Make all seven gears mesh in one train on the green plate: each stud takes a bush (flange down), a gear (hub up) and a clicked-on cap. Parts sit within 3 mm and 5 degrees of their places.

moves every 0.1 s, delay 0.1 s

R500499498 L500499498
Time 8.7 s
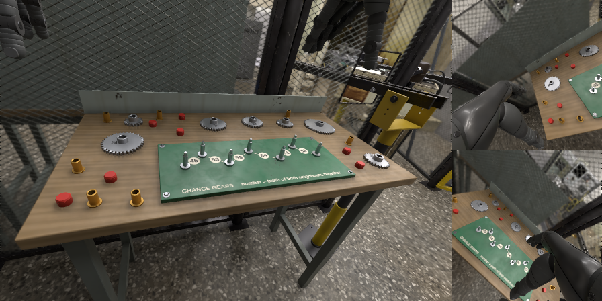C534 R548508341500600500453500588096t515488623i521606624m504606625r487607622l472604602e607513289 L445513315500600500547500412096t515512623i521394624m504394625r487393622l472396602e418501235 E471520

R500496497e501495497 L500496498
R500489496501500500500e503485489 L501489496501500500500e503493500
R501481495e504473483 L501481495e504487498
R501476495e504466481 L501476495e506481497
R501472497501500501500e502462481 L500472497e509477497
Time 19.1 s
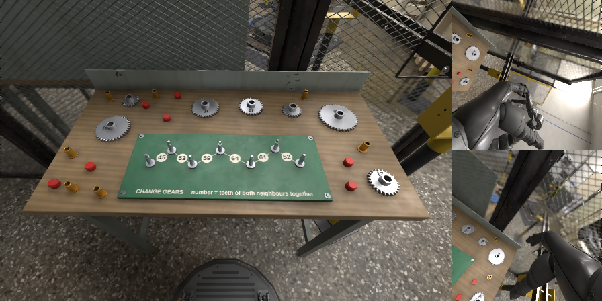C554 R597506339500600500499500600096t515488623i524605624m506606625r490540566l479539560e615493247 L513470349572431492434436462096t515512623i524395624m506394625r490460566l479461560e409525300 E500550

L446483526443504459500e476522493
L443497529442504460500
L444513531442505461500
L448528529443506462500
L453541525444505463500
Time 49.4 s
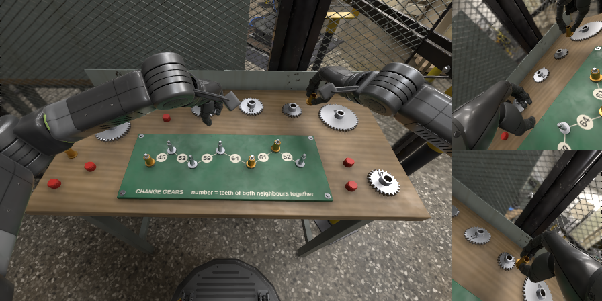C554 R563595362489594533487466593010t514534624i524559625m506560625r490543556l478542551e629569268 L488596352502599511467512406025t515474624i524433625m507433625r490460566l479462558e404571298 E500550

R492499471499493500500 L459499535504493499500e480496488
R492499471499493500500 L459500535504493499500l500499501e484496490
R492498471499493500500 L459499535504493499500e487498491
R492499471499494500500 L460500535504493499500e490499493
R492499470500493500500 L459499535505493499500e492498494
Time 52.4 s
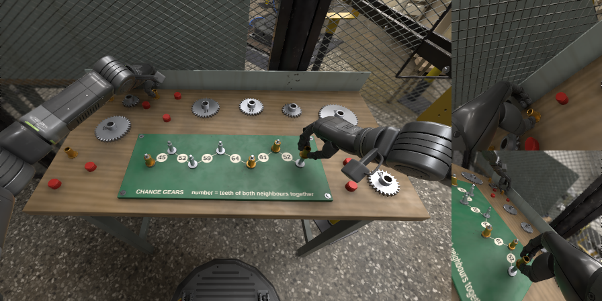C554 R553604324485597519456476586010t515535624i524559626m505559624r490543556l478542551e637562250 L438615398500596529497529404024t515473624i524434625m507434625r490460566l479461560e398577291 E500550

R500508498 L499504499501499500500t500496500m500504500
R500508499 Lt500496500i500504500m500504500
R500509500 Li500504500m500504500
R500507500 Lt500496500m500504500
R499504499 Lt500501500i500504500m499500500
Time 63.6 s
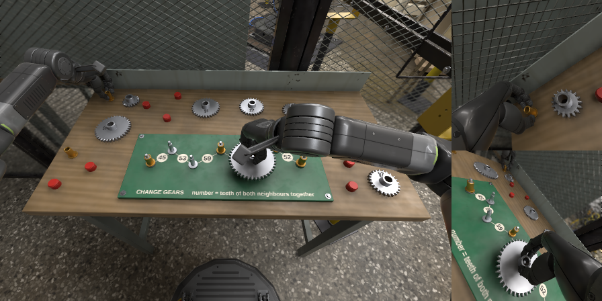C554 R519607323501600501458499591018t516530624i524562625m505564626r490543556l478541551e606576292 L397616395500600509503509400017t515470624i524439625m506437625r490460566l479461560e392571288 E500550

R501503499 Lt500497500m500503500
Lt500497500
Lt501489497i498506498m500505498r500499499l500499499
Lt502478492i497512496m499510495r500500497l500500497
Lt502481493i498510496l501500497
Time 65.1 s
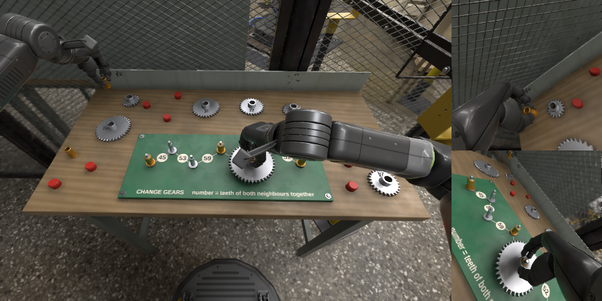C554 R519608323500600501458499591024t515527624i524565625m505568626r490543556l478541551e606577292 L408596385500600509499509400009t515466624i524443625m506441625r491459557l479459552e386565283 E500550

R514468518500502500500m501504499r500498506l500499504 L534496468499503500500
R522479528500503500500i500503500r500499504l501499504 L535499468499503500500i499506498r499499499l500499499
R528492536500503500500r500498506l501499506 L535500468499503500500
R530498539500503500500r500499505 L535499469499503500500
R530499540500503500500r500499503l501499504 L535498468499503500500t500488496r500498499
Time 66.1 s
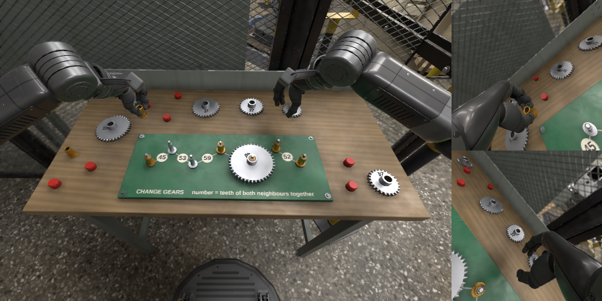C554 R546598362500600499468501595036t515521624i524572625m506572625r490540566l478539559e613567290 L447595349501600509488509401009t515466624i524443625m506441625r490457556l478458551e380567276 E500550

R529504539501503500500 L533499469499503500500e508501510
R525514535501503500500 L532502470499504500500e509502511
R521523529501503500500 L528505474e509504511
R513525518 L519510482500502500500e508507507
R505519507501501500500 L509511491
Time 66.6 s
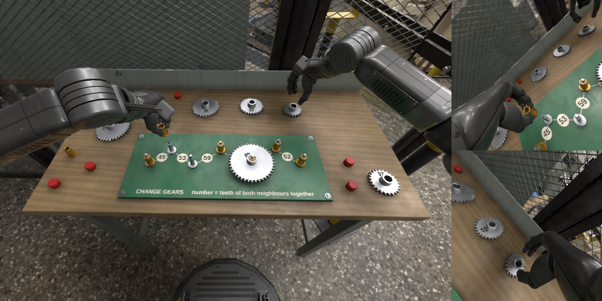C554 R558607380500600500472500596036t515521624i524572625m506572625r490540566l478539559e609569292 L462597335501600508483508402009t515466624i524443625m506441625r490457556l478458551e384569281 E500550

R500512500 L502508495499501500500
L500502498
hold
hold
hold
hold
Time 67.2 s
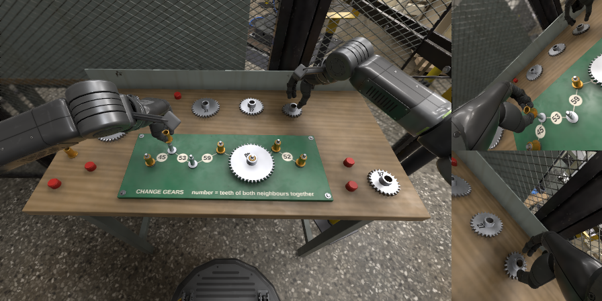C554 R558610380500600500473500596036t515521624i524572625m506572625r490540566l478539559e609571292 L463600335501600507482507402009t515466624i524443625m506441625r490457556l478458551e385570281 E500550

L499499499
R499498499
L499499499
hold
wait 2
R500503499 L500502499500500499500
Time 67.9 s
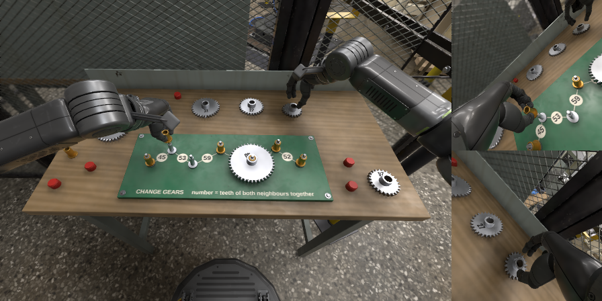C554 R558610380500600500473500596036t515521624i524572625m506572625r490540566l478539559e609571292 L463600335501600507482508402009t515466624i524443625m506441625r490457556l478458551e385570281 E500550

R500508499 L500505499500500498500
R500512498 L500507499
R500512499t500502500i500497500m500498500 L500508499
R500509499t500504500i500495500m500496500 L500508499
R500506499t500504500 L500508499
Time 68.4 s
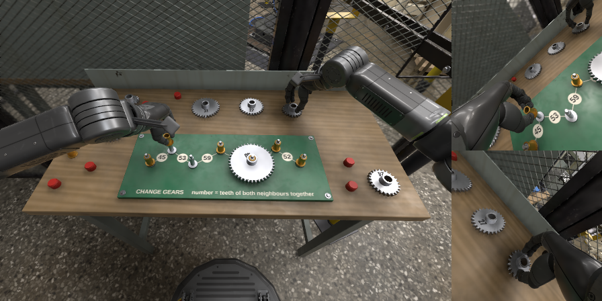C554 R558615380500600500473500596033t515523624i524570625m506571625r490540566l478539559e609573291 L463604335503600507482508402009t515466624i524443625m506441625r490457556l478458551e384572279 E500550

Rt500504500i500495500m500496500 L500509499
R500500499t500503500i500495500m500496500 L500509499
Rt500503500i500495500m500496500 L500507499
Rt500503500i500499500m500496500 L500506499
Rt499504500m500496500
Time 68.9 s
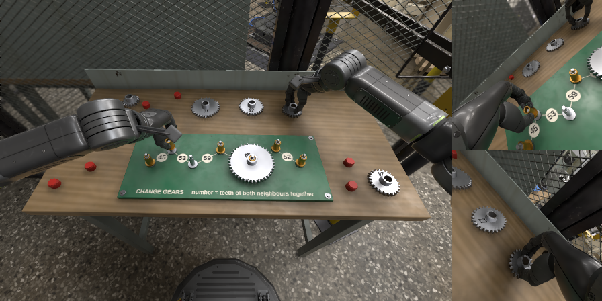C554 R558616380500600500473500596023t516527624i524565626m506565625r490540566l478539559e609573291 L463609335503600507482508402009t515466624i524443625m506441625r490457556l478458551e384574278 E500550

Rt500501500i500497499m500499500 L500500499
Rt500506499i499494499m500498499r500500499l501500499
Rt501509497i499493498m500496498r500500497l501500497
R500498499t501511497i499493498m500495498 L500500499t501485495i498507498m500508497
R500491499t501515495i499491497m500493497r500500497 L500503499t502479492i498510496m499511495
R500483499t501516495r500500497l501500498 L500507499t501484494i498508497m499508496
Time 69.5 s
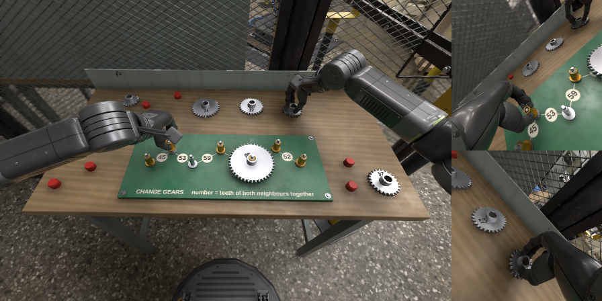C554 R558616380500600500473500596021t515528624i524563625m506564625r490540563l479539557e609573291 L463609335503600507482508402009t515466624i524443625m506441625r490457556l478458551e384575278 E500550

R499476498500500500500t502518495i498490497m499492497l501501498 L500506499t500495499i500502499m500503499
R498472496t502520494i498489496m499491496r500500497l500500498 Lt500501500i500499500m501499500
R496471493t502522493i498487496m499490496r500500497l500500498 L500498499t500502500i500498500m501498500
R495474489500499500500t502523492m500489496l500500498 L500495499t500502500i500498500m500498500
R494478485r500501497l500501498 L500487499t500502500i500497500m500498500
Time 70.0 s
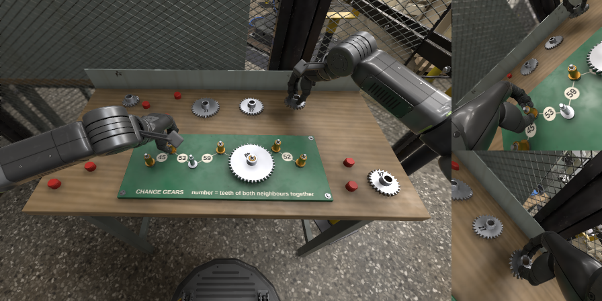C554 R557604378500600500473500596019t515529624i524563625m506564625r491540559l479540554e610568292 L463611335503600507482508402013t515468624i524441625m506439625r490457556l478458551e384575277 E500550

R492481483500499500500l500501498 L498478499t500505500i500493500m500494500r500501501l500501501
R491483480500498500500e507492496 L489470499500498500500t500506500i500493500m500495500r500501502
R490487479t503523492r499501499l500501499e507493495 L477467499499495500500t500504500r500502506l501502505
R489491477500499500500 L462477498498495500500r500501504l501501503
R488494476500499500500 L451491498498495501500m500499500r500502507l501501506
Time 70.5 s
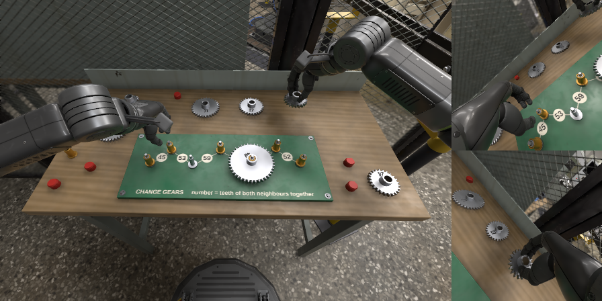C554 R552596368500600500470500596019t515529624i525563625m506564625r490542557l478541551e614566289 L456598335503600507487507401025t515474624i524434625m506433625r490459559l478460554e379568273 E500550

R488496475500498500500r500502499 L446498498499494501500r500501505l500501504
R489497476 L447499499499495500500l500501504
R490497476 L447500499498495500500r500500502
R489498477500499501500 L448499499499495500500
R489498477500498501500 L448499499499494501500
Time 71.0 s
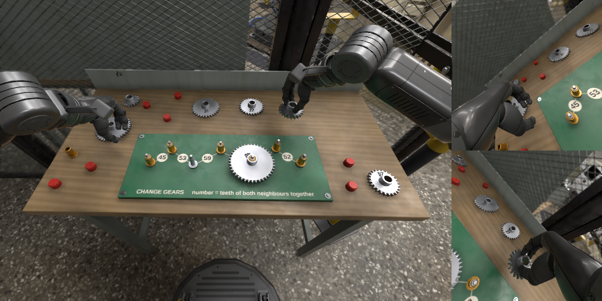C554 R546595355500600501469499595019t516529624i525563625m506563625r490543556l478541551e617567287 L427598334502600504496504400026t515474624i524433625m506433625r490460566l478461559e368559251 E500550

R490498476 L448499499499494501500
R490498475500499500500 L447501498499495501500
R489499476500499500500 L448504498499495501500
R489502477499498500500 L453514499498494500500
R490505478e501500499 L461524499498495500500
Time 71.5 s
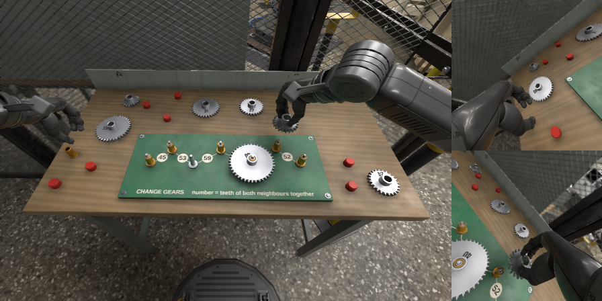C554 R540595343499600501466499594019t516529624i525563625m506563625r490543556l478541551e618568285 L399600334500600502507502400026t515474624i524433625m506432625r490460566l478461559e365551237 E500550

R493509485500499500500 L477525499499497501500
R497511492 L490520499500498501500
R500508496 L499511500
hold
hold
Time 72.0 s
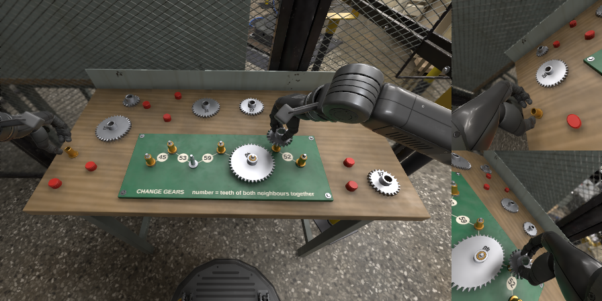C554 R538600337500600501465499594019t516529624i525563625m506563625r490543556l478541551e619569284 L390610334500600500511500401026t515474624i524433625m506432625r490460566l478461559e365551236 E500550

hold
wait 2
R502499500
L502498499
hold
R501498500
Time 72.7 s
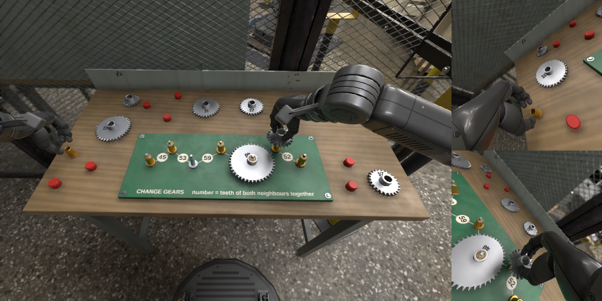C554 R538600337499600501465499594019t516529624i525563625m506563625r490543556l478541551e619569284 L390610334500600500511500401026t515474624i524433625m506432625r490460566l478461559e365551236 E500550

L500499500
hold
R501501499501503500500 L501503500
R501504499502507500500 L501508500
R500507499 L501511499
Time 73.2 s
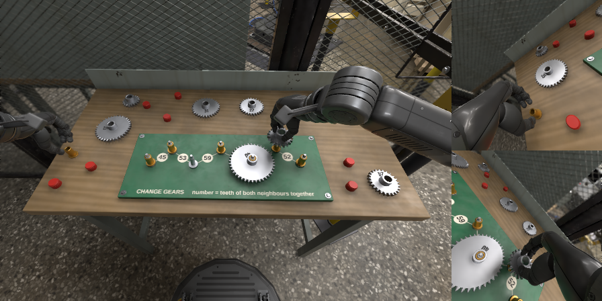C554 R538601337500600502470498595019t516529624i525563625m506563625r490543556l478541551e618570284 L390612334500600500511500401026t515474624i524433625m506432625r490460566l478461559e365552236 E500550

R500509499 L501510499t500498500i499502500m500502500
R501510499 L501508500t500496500i499505500m500504500
R501508500 L501505500m500504500
R501508500 Lt500497500i500505500m500505500
R501509499 L501500499t500497500i500504500m500505500
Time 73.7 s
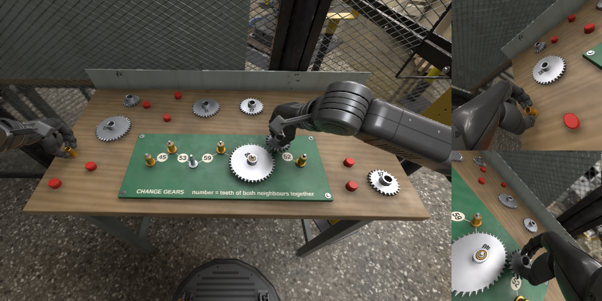C554 R538607337500600502471498596019t516529624i525563625m506563625r490543556l478541551e618572283 L390616334500600500511500401017t515470624i523438625m506437625r490460566l478461559e365552237 E500550

R501507499
R501505499 Lt500497500
Lt500499500
Lt501493498i500504498m500504498r500500499
Lt502484495i499509497m500508497r500500497l501500497
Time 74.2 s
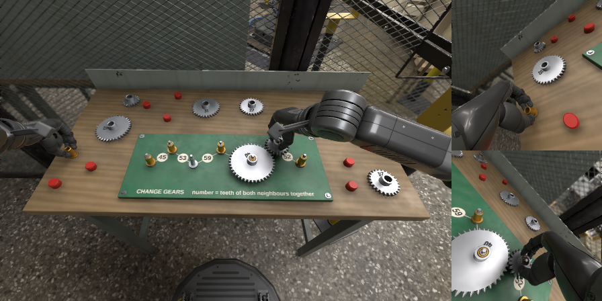C554 R538610337500600502471498596019t516529624i525563625m506563625r490543556l478541551e618574282 L390616334500600500511500401012t515468624i524441625m506440625r490460566l478461559e365552237 E500550

Lt502477492i498512496m499511495
R500499500t503521493i497487496m500490495 L501498500t502480493i498510497m499509496r500500497
R501501500t502519494i497488496m500491496 L501491500t502482494r500500497l501499497
R501504500t502514496i498491497m500493497 L501482499t501484495m500508497
R501504499t500505499i500497499m500498499 L505471499500501500500t501486495i498509497r500500497
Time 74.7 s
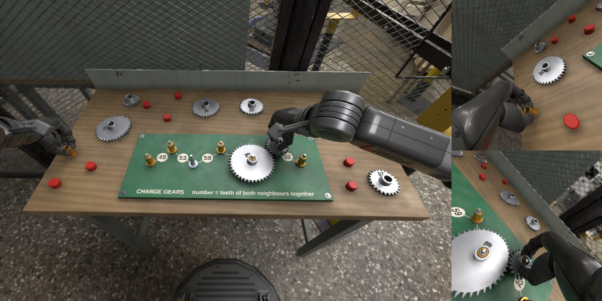C554 R538611337500600502471498596019t516528624i524563625m506563625r490543556l478541551e618574282 L390613334500600500511500401009t515466624i524442625m506442625r490460561l479460555e365552236 E500550

Rt499500500i501500500m500501500 L510463498500502500500i498508497m500507497r500499497l500500498
Rt500499500i501502500m500502500 L520463497500504500500t501486495l500500498
R501497499t500499500i500502500m500502500 L530468496500506500500t501487495m500506497r500499498l500500498
R501489500t500498500i500502500m500502500 L538478496500506500500t501487496i499507498r500499498l500499498
R503479499500501500500t500495500i500506500m500505500r500499501l500499501 L544486495500506500500
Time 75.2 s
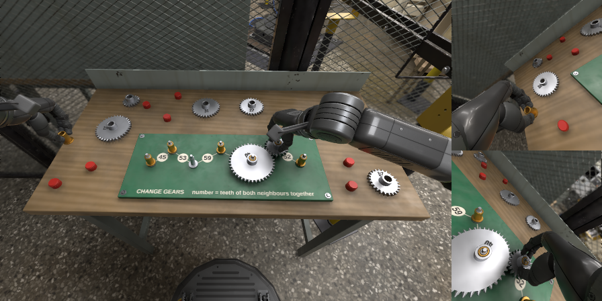C554 R538609337500600502471498596025t516526624i525566626m506566625r490543556l478541551e618574283 L403596332500600500503500400010t515467624i523442625m506442625r490459558l479460552e365552239 E500550

R511471496500503500500t500494500i499507500m500506500r500500503l501498503 L546493495500506500500r499499499e503508521
R522468492499505500500t500496500r500499504l500498505 L547497494500506500500t501487496r499499499l500499499
R536478486499506500500r500498507l500499503e524480475 L547498494500506500500
R546491482500506500500l500500502 L547499494499506500500
R550498481499506500500r500500503l501500502 L547498494500506500500
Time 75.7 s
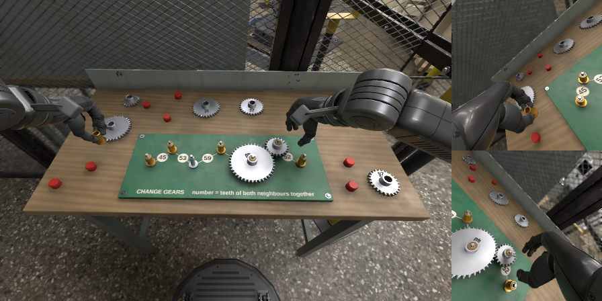C554 R552598332500600502479498598036t516521624i524573626m506572625r490541563l478539555e628565273 L427595330500600500492500400010t515467624i524442625m506442625r490458556l478458551e368558252 E500550

R551500481499506500500r500500502 L547498494500506500500
R550500481499506500500r500500502 L546499495500506500500
R549499482499506500500l500500502 L545500495500506500500
R548499482500506500500r500499501 L545499494500506500500e521509537
R549499481500506500500l500500502 L546499494500507500500
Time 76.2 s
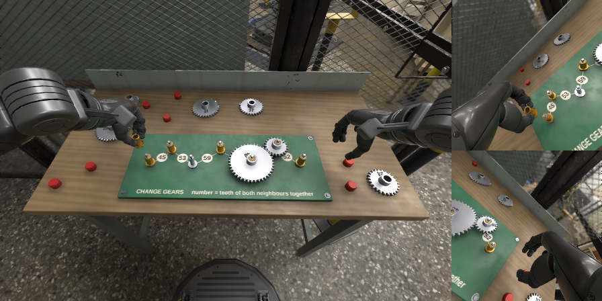C554 R579598322500600501491499600036t516521624i524573626m506572625r490541566l479539558e639553243 L452595327500600500481500402010t515467624i524442625m506442625r490458556l478458551e377565272 E500550

R549501481499506500500 L546499495500507500500
R548505482499506500500 L545500495499506500500
R543514485500506500500e495480463 L541503495500505500500
R537523486500506500500e495487472 L537506496500506500500
R523524491499504500500 L524510497
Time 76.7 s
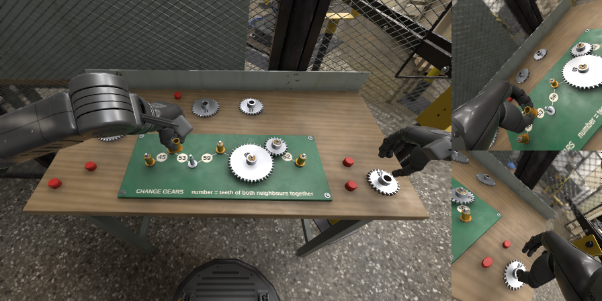C554 R603604313500600501502499600036t516521624i524573626m506572625r490540566l479539559e638540220 L476596324499600500469500405010t515467624i524442625m506442625r490458556l478458551e393570290 E500550

R509521496499502500500 L511512499500502499500
R501512499 L502509500
L499503500
hold
hold
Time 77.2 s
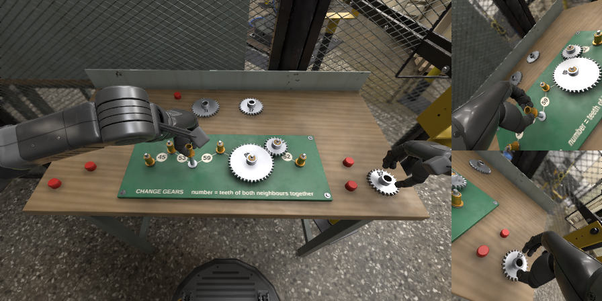C554 R606610312499600500504500600036t516521624i524573626m506572625r490540566l479539559e638539219 L479600324500600500468500405010t515467624i524442625m506442625r490458556l478458551e395572291 E500550

hold
hold
R498499501 L498500501
R497499501 L497500501
hold
hold
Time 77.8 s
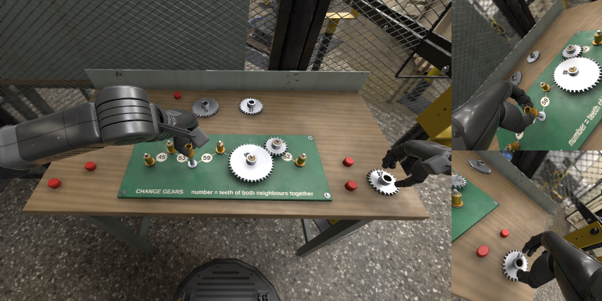C554 R606610312499600500504500600036t516521624i524573626m506572625r490540566l479539559e638540220 L479600324500600500468500405010t515467624i524442625m506442625r490458556l478458551e394572291 E500550

hold
R499503500 L499502499501501498500
R498508500500500499500 L499505499502501496500
R498511500 L498507499
R498512500t499503500i500496500m500498500 L499508500
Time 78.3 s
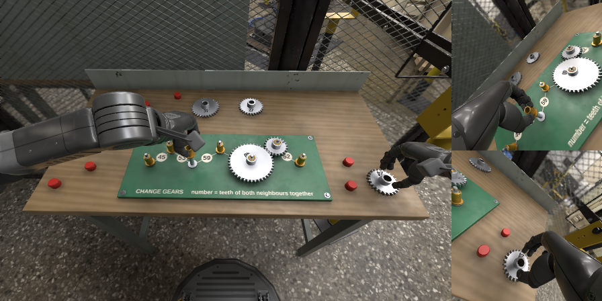C554 R605613312500600500504500600036t516521624i524573626m506572625r490540566l479539559e638540221 L479602324504600502467503406010t515467624i524442625m506442625r490458556l478458551e392574288 E500550

R499510500t499505500i500494500m500495500 L499509500
R499506500i500494500 L499509500
R499502500t500504500i500494500m500495500 L499509500
R499500500t500504500i500494500m500495500 L499509500
Rt500504500i500494500m500495500 L499508500t502487496i499507497m500505498r500499500
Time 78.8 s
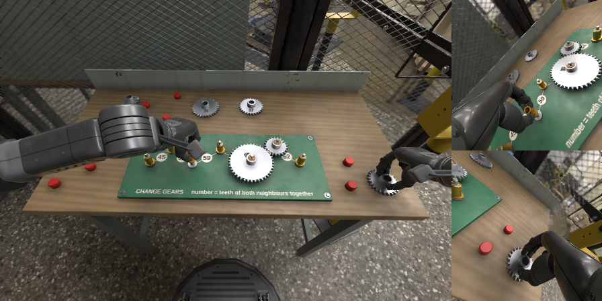C554 R605616312500600500504500600024t515526624i524565626m506566625r490540566l479539559e639541222 L479607324503600502467503406010t515467624i524442625m506442625r490458556l478458551e392577287 E500550

Rt500499500i500499499m500498500 L499507500e498500498
Rt501505499i499496499m500498499
Rt501511497i499494498m500496498r500500497l500500498
Rt502516496i499491498m499494498l501500497
Rr500500497
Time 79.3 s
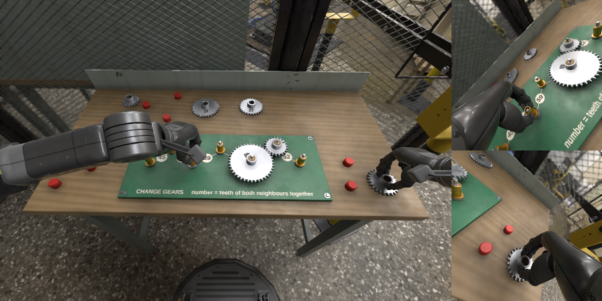C554 R605617312500600500504500600022t515527624i524564626m507564625r490540564l479539558e639541222 L479609324503600502467503406010t515467624i524442625m507442625r490457556l478458551e392577286 E500550

Rt502518495i498489497m499492497r500500497l501501497 L499500500t502484495i498508497m499507497
Rt503525491i497486495m500488495r500500497 L499504500t503477491i497512495m499510495l500500501
R500497500t503526491i497486495r500500497l500500498 L499508500t502482493i498509496m499508496
R499491500t503527491i497485495m500487495r500500497l500500498 L499507500t501494498i500503499m500503499l501500500
R498482501l500500498 L499503500t500501500i501500500m500499500l500500499
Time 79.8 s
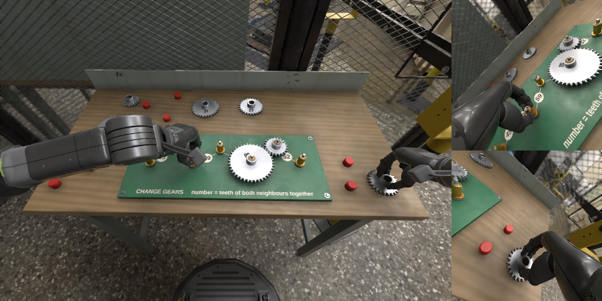C554 R606616312500600499504501600020t515528624i524563626m506564625r490540560l479540554e639541222 L479611324503600502467503406009t516466624i524442625m506442625r490457556l478458551e392578286 E500550

R495470501t503527490r500501498l500501498 L498499500t500502500i500499500m501498500
R489461502501498500500 L498495500t500502500i500498500m500497500
R477460505500496500500 L499487500t500502500i500497500m500497500
R466466508500494500500r499501499l500501499 L498479500t500505500i500493500m500493500r500501501l501500501
R457477510500494500500 L493473504500498500500i500493500r500500503l501501503
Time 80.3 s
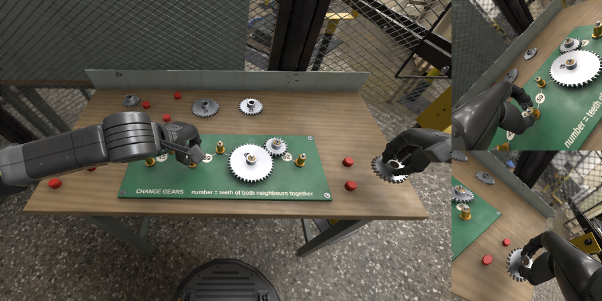C554 R596598314500600500498500600019t515529624i524563626m506564625r490541557l479541552e639542224 L478607324504600502467503406018t515471624i524438625m506437625r490457556l478458550e391576287 E500550

R452487511500494500500 L485470508500496500500t500502500i499496500m500497500r500501505l501502506
R449494512500493500500r500501499 L474479513499496500500t500505500i500494500m500494500r500501503l500501504
R448497512500493500500 L466490518499497500500t500505500i500494500m500494500r500503504l500501502
R448498511500494500500 L462497520500496500500r500501504l501501503
R449498511500494500500e484525558 L461499519500496501500r500501505
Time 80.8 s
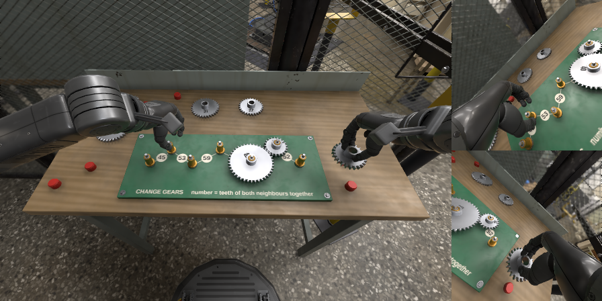C554 R572595320500600500487500599019t515529624i524563626m506564625r490542556l478542551e639553244 L466598331503600501473502404033t515477624i524429625m507429625r490460562l478460555e386570283 E500550

R450498511500494500500 L462499519500496501500r500500502e482490480
R450498511500494500500 L462499519500496500500r500500502l500500502
R450498511500494500500 L463499519500496500500
R449499510500493500500 L462500519500496501500
R450499510500494500500 L463499518500496501500
